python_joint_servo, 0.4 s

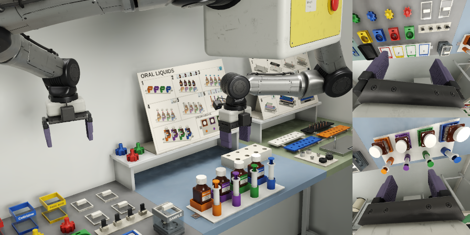R joints -6 40 -42 130 24 -95 66, 233 -204 1064, 0 0 -100, -21 -98 0, 70. L joints 80 46 -110 105 74 -66 36, 472 231 1159, 0 0 -100, -47 -88 0, 94. Torso joints 677. Base. Camera -389 795 1486, 63 -73 -28, -77 -64 -5
right.servo_j([-0.113, 0.702, -0.725, 2.268, 0.422, -1.665, 1.150])
right.gripper.move(0.070)
left.servo_j([1.392, 0.796, -1.925, 1.835, 1.299, -1.144, 0.631])
left.gripper.move(0.094)
torso.move(0.677)
base.move(0.000, 0.000, 0.000)

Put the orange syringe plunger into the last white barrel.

finish()
